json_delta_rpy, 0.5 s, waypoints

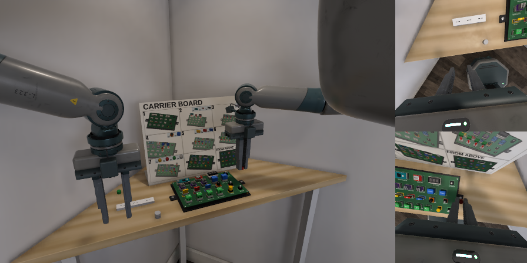R 589 -117 69, 0 0 -100, 1 -100 0, 13. L 439 316 97, 0 0 -100, 1 -100 0, 40. Base. Camera -30 287 449, 89 -33 -32, -35 -94 0

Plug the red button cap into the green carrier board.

{"right": {"position": {"x": -24.2, "y": 56.6, "z": -14.3}, "rotation": {"roll": 0.1, "pitch": 0.1, "yaw": 0.0}, "grip": 0.00}, "left": {"position": {"x": 0.0, "y": 0.3, "z": -0.1}}}
